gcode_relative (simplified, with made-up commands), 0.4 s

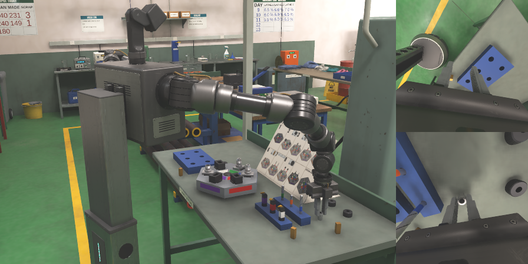R 511 -523 34, 0 0 -100, 91 -42 0, 20. L 397 401 232, 0 0 -100, 100 9 0, 40. Base. Camera -721 -1260 751, 62 74 -27, 76 -65 -2

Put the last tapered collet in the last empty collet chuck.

T1 G91 G1 X0.2 Y0.1 Z11.8 A0.0 B0.0 C0.0 S0.0
